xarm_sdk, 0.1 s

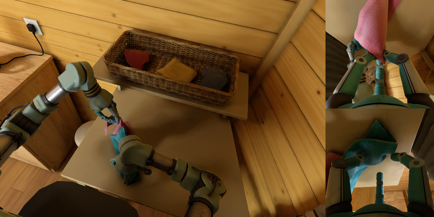R 372 15 52, 0 21 -98, -82 56 12, 58, tips 0 -37 146, 32 18 147, -32 19 146. L 514 105 204, 0 -43 -90, 99 15 -7, 1, tips 0 10 148, 1 -6 147, -8 -4 148. Base. Camera 118 -174 874, 60 13 -79, 29 -95 7
right.set_servo_cartesian([371.9, 14.8, 51.6, 173.2, 9.8, -125.7])
right.set_gripper_position(347)
right.move_thumb(0.0, -37.2, 146.5)
right.move_index(31.8, 18.3, 146.6)
right.move_middle(-32.3, 18.5, 146.0)
left.set_servo_cartesian([513.7, 104.7, 203.8, -175.5, 24.8, 100.8])
left.set_gripper_position(4)
left.move_thumb(0.0, 9.7, 147.7)
left.move_index(1.0, -6.4, 146.9)
left.move_middle(-7.8, -3.9, 148.2)
base.move(0.0, 0.0, 0.0)

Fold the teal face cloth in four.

right.set_servo_cartesian([372.3, 15.2, 51.8, 173.2, 9.9, -125.7])
right.set_gripper_position(336)
right.move_thumb(0.0, -36.7, 146.4)
right.move_index(31.4, 18.3, 146.5)
right.move_middle(-31.5, 17.7, 147.0)
left.set_servo_cartesian([513.6, 104.7, 203.8, -175.5, 24.8, 100.8])
left.set_gripper_position(336)
left.move_thumb(0.0, -27.2, 119.2)
left.move_index(-35.1, 20.6, 102.8)
left.move_middle(35.1, 20.1, 101.5)
base.move(0.2, 0.0, 0.0)
